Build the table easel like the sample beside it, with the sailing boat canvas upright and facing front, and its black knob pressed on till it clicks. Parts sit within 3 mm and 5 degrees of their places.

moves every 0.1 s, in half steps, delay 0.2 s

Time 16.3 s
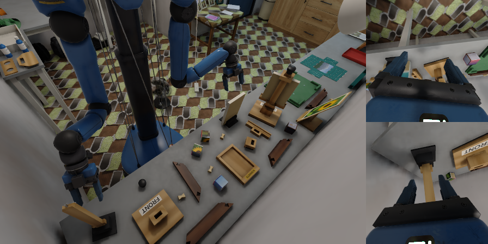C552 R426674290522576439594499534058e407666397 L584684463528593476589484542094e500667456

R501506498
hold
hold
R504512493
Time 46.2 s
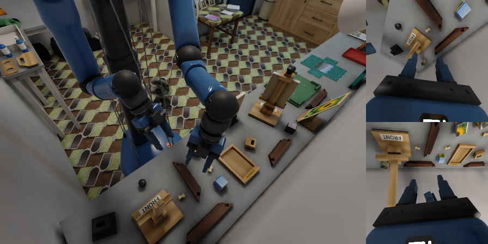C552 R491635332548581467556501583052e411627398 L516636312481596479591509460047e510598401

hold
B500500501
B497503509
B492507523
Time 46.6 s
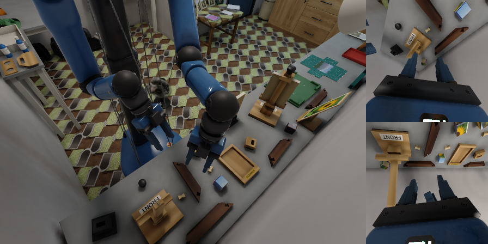C552 R491635332548581467556500583052e411627397 L516636312481596479591509461047e510598400

L501498504 B486511538
B481514551
B477517561
B476518567
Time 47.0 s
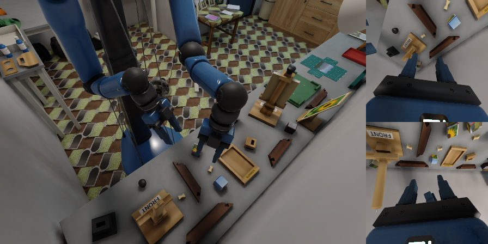C552 R503635344551582473547500588052e417627402 L530636327483596477595509471047e514598415

B476518568
B477517564
B479515556
B484512546
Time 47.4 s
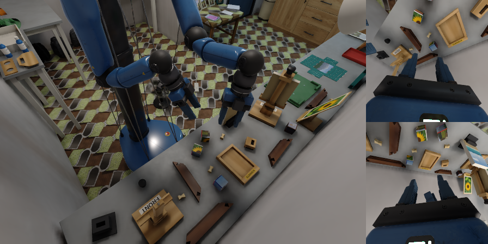C552 R521635374555581483528501596052e425627411 L551635363488596474599509491047e518598444

B489508533
B495504517
hold
hold
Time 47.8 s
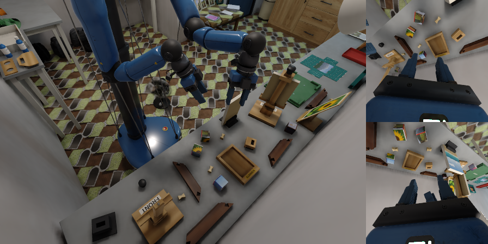C552 R528634390557581489518501598052e429627416 L559635382491596472600509501047e517598459

hold
hold
hold
hold
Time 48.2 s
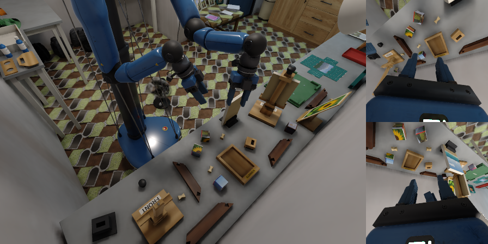C552 R528635388557581489518500598052e429627416 L559636379491596473600509501047e518598459

hold
hold
hold
hold
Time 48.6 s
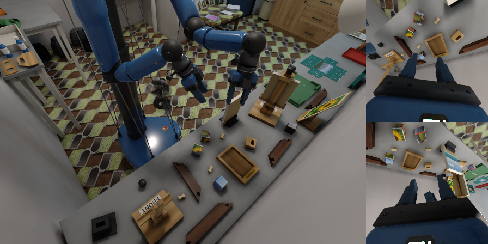C552 R528635389557581489518501598052e429627416 L559635381491596473600509501047e518598459

L500500502503492503500
L502500508506482507500
L506502515508474508500
L509504521511470510500
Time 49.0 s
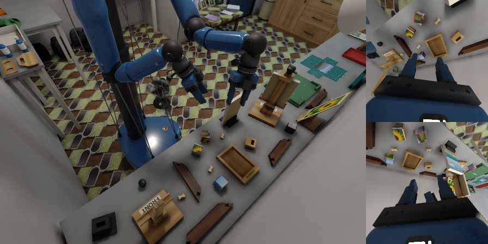C552 R528635389557581489518500598052e429627416 L559636381491596474599512508047e518598458

L512506524511468512500
L514508525511466512500
L517510527511466512500
L515510527509468512500
